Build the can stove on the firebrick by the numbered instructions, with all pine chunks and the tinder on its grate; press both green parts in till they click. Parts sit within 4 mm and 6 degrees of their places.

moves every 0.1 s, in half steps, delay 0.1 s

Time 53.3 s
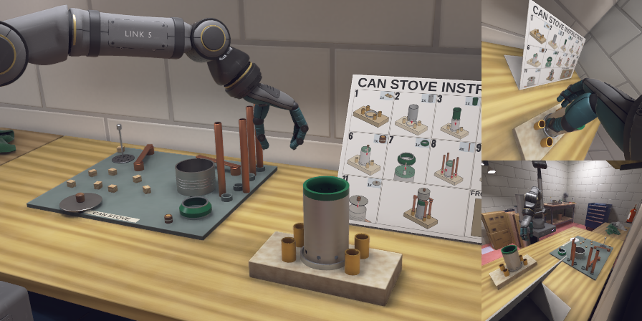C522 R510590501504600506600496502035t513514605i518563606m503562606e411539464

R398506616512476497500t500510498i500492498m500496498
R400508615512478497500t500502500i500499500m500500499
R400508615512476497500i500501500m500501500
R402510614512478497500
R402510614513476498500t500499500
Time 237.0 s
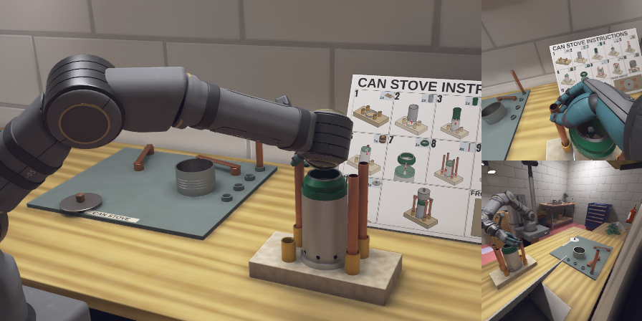C522 R520595490449558564580503560010t511525605i518548606m503547605e451548423

Rt500498500i500502500m500502500
Rt500498500i500502500m500503500
R500500500t500495500i500507500m500507500
Rt501495500i500508500m500509500
Rt501498500
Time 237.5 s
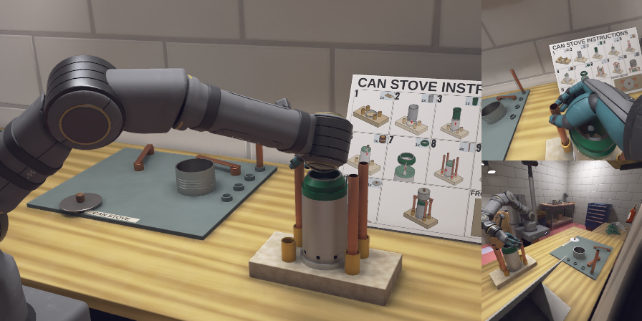C522 R520596490450558564580503560018t511521605i517552606m503551605e452548423

hold
Rt501501500
hold
hold
hold
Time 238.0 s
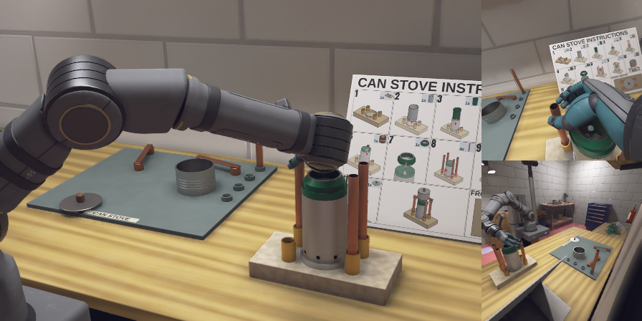C522 R520596490450558564580503560026t512519605i517559606m503558605e452548423

hold
hold
R499500503
hold
hold
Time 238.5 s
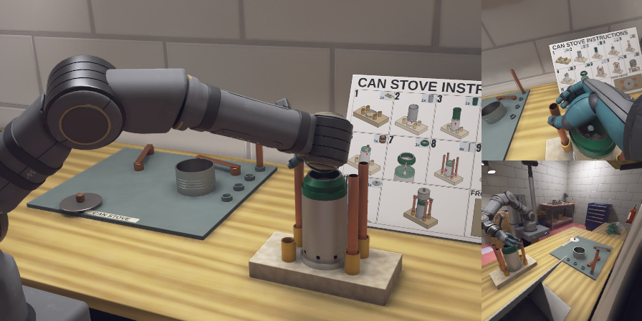C522 R520596490450558564580503560026t513519605i517559606m503558605e452548423

R499480503
R499460507t500498500i500502500m500503500
R494444538496508502500t500497500i500503500
R488440577492514502500
R481450616488522503500
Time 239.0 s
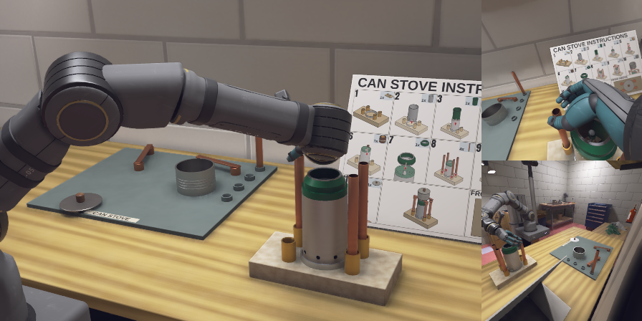C522 R520592491450558564580504560029t513518605i517560606m503560605e450546424

R478462637487526504500
R477476649488528503500
R476486652491528504500
R477494654495528503500
R479500654497530504500
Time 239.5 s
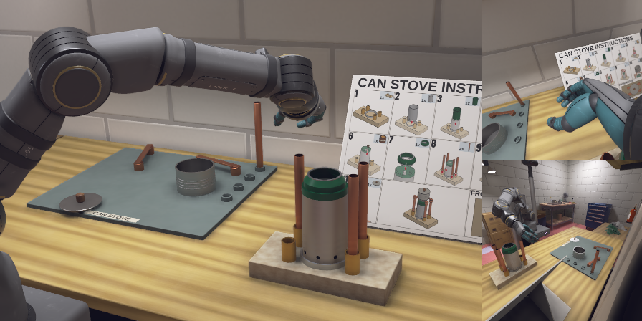C522 R517585516458562566588510546032t513517605i517562606m503561605e445541436

R483500653503532501500
R485500654507532501500
R487500653513534498500
R485502654513534496500
R480512652517536494500
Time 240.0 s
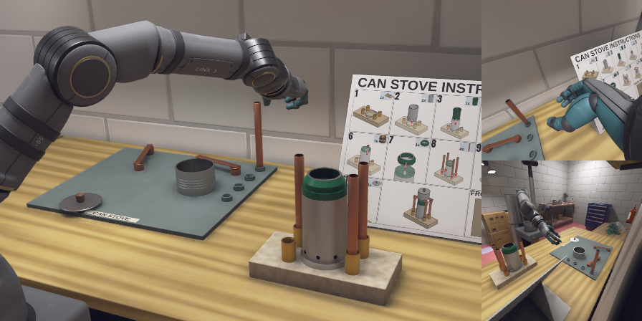C522 R514585545472561574596512527032t513517605i517562606m503561605e443543452

R469524648520536490500
R455544633523536489500
R447558615523534487500
R451558586521528488500
R462550563517520489500
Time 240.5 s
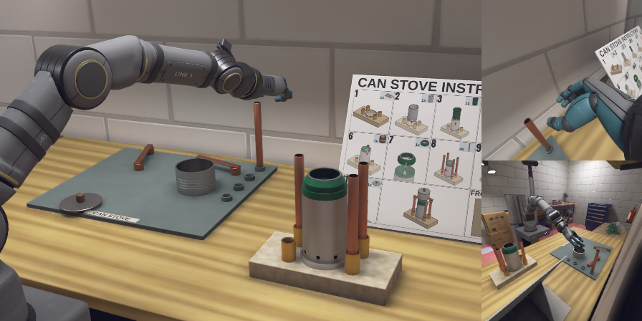C522 R508590573493552585600505505032t513517605i517562606m503561605e435552473

R477530535
R488516517
R496504506502504499500
hold
hold
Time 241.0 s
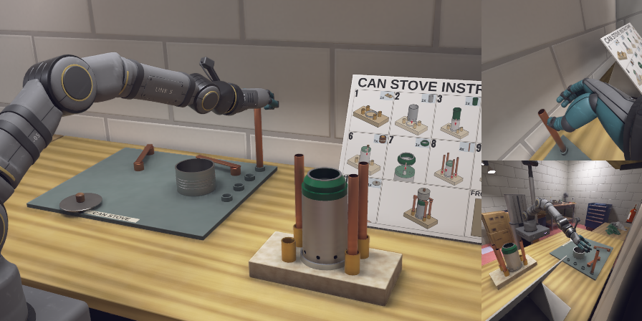C522 R504596581503545589600500496032t513517605i517562606m503561605e427557481

R502500499500500500500
R501500497
hold
hold
hold
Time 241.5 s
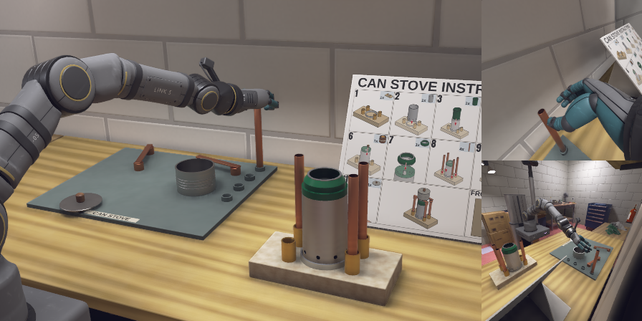C522 R504596581504545589600500496032t513517605i517562606m503561605e427557482

hold
hold
hold
R501498497
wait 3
R504508513
R504514527
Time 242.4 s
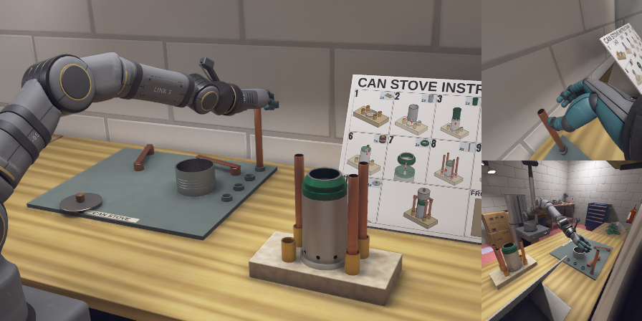C522 R504596581503545589600500496032t513517605i517562606m503561605e427557482

R505522542
R503524547t500504500i500496500m500497500
R503524547t500506500i500493500m500495500
R499522543t500506500m500495500
R499516530t500505500i500493500m500495500
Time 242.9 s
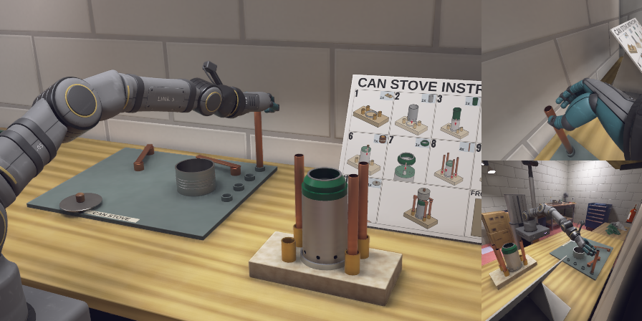C522 R505600589504545589600500496024t513521605i517557606m503558605e427568487

R497508517t500504500i500493500m500495500
Rt500504500i500493500m500495500
Rt500505500i500493499m500495500
Rt500499500i500498499m500495500
Rm500495500
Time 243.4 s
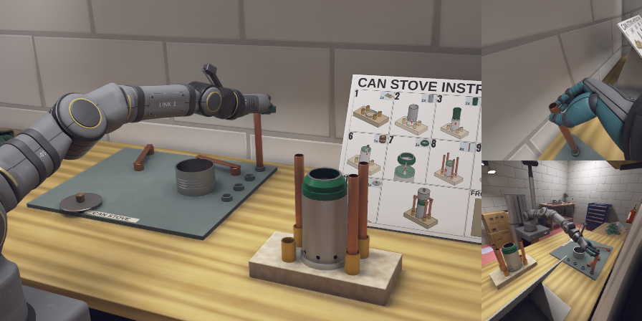C522 R504602592504545589600500496013t513525605i518550606m503550605e428575489

Rt500500499m500495500
Rt500507498i500496499m500500499
Rt501514497i500492498m500499499
Rt501518495i499490497m501497498
Ri499489496m501496498
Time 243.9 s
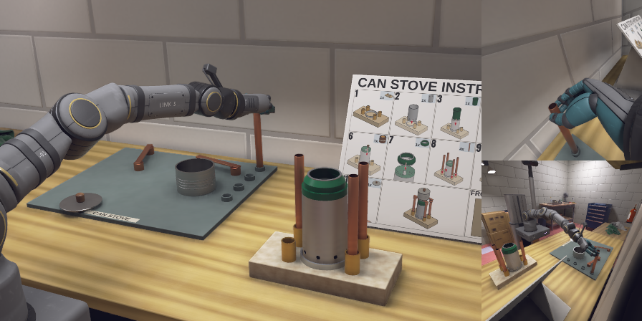C522 R504602592504545589600500496010t513525604i518549606m503548605e428575489

Ri499488495m500495497
R500498500
R500488500t502516495i499488495m500496498
R500474500i499488495
R500454500t502517495
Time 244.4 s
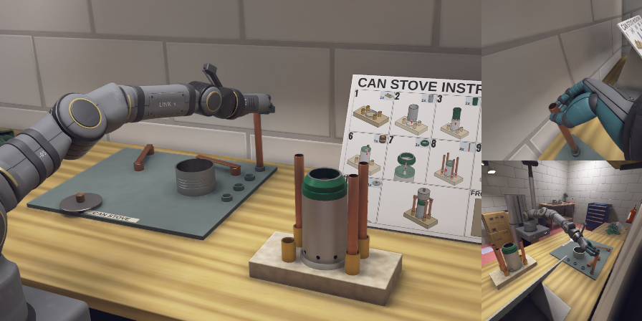C522 R504601592504545589600500496009t512526605i517549606m503547604e428575489

R501442497i500487495
R501444497t502517494
R501452497
R500468500
hold
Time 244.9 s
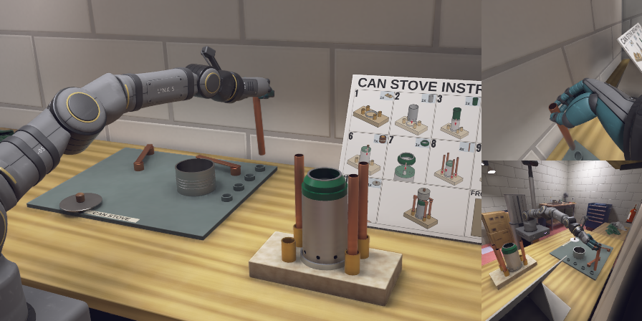C522 R504592592504545589600500496009t512526604i519548606m503548604e428573488

hold
hold
hold
R505484487500496500500
R510468471498490501500t503517495
R519452438495482504500
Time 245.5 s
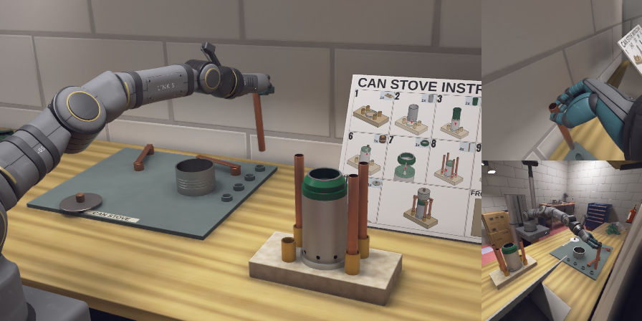C522 R505590591503545589600500497009t512526604i519548606m503548605e428572488

R523446409494474505500
R520448386492466506500
R516450372494462505500
R511456366493460503500
R511462361493460503500
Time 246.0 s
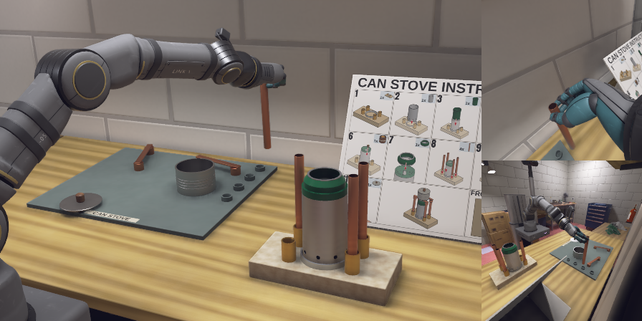C522 R509581572486549586599505514009t512526605i519548606m503548604e435552473

R509470358493460503500t504517494i498487494m500496499
R507480354493460503500
R504486352495460503500
R501492351496462502500e504474425
R498496350496464502500
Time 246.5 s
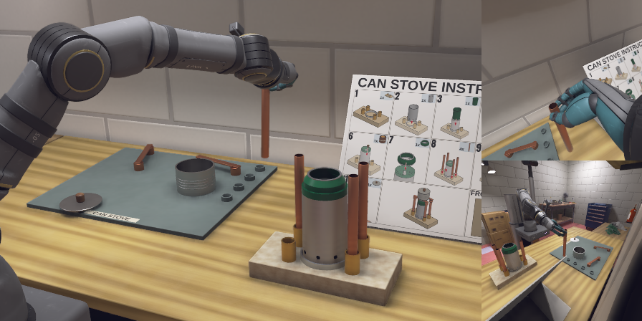C522 R509577545464552578592507538009t513526605i518549605m503547605e441541452

R494498350496464502500
R494496350498464501500
R496496349498466501500
R503498350501466502500
R507502350501468502500
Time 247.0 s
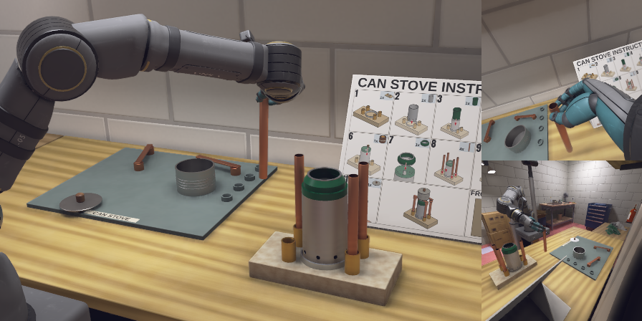C522 R508576516448553567581507558009t513526605i518549605m503547605e440538440

R519512351501466502500
R527520354503468501500
R535532361503468501500
R537540375503472501500
R530544406503478501500
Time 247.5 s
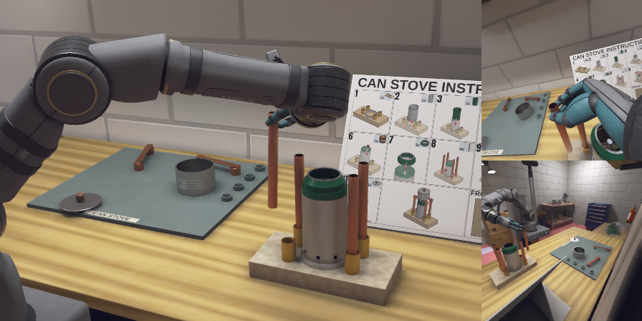C522 R511578488435552555567506574009t513526605i518549605m503547605e447543431

R522542436501484502500
R511530468
R505516487
hold
hold
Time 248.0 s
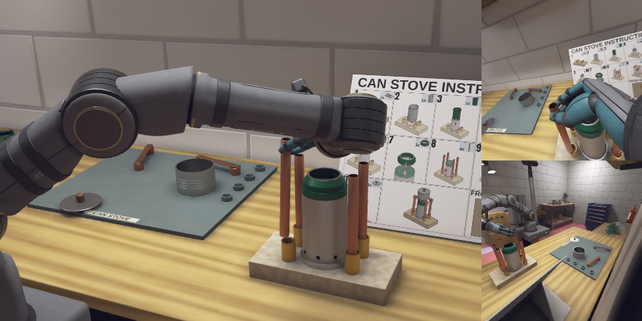C522 R515585477430551550560506580009t513526605i518549605m503547605e455552427

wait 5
R499500503
hold
hold
hold
R508502507
R514506511
R514512511t502517494i499485494m501498499
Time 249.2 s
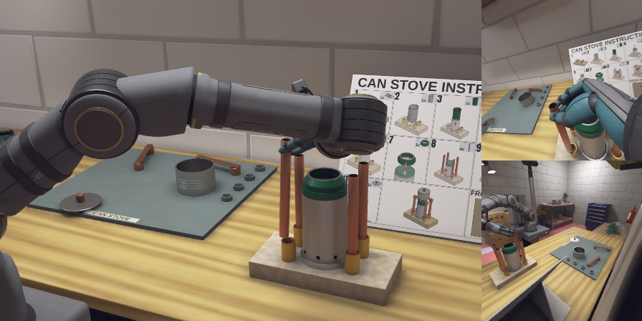C522 R515585478430551549560506580009t513526605i518549605m503547605e455552427

R510516506
R504518503
R501518502
hold
R500508500
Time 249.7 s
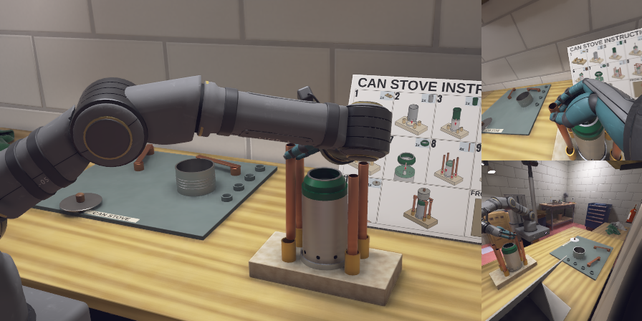C522 R516588479430551549560506580009t513526605i519548605m504548605e457555428

hold
hold
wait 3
R501498502
R501490502
R501482502
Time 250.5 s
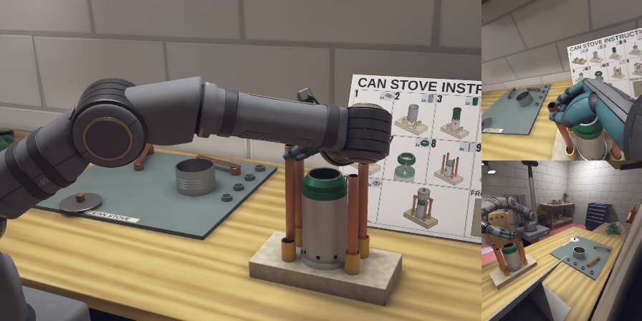C522 R516588479430551550560506580009t514526605i519548605m504548605e457556428

R498478501t501514496i498487495m500498500
R498482501t502512497i498489496m500499500
hold
hold
hold
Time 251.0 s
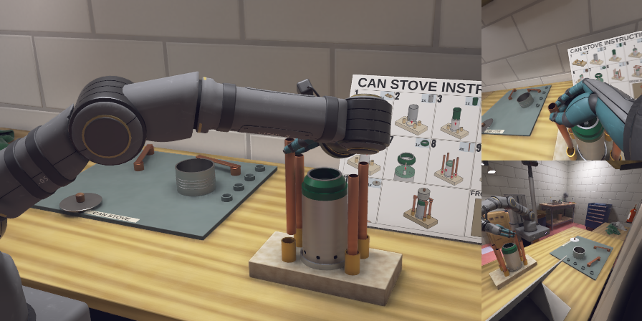C522 R516585479430551549560506580010t513526605i517548606m504548605e457555428

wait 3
R496502497
R495504494
R492506488
R492506488
hold
